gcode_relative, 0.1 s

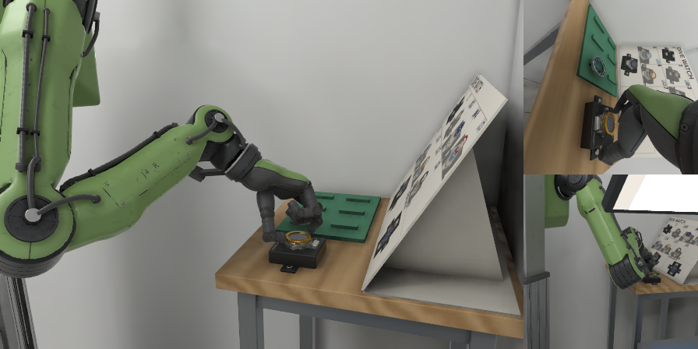R 379 -334 31, 10 -53 -84, 98 19 0, 28, tips 16 17 107, 16 77 107, 6 44 74, -10 40 66. Base. Camera 58 -939 331, 38 89 -27, 92 -40 -3

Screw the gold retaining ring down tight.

G91 G1 X1.2 Y0.8 Z0.1 A-2.0 B-0.5 C5.2 S28.6
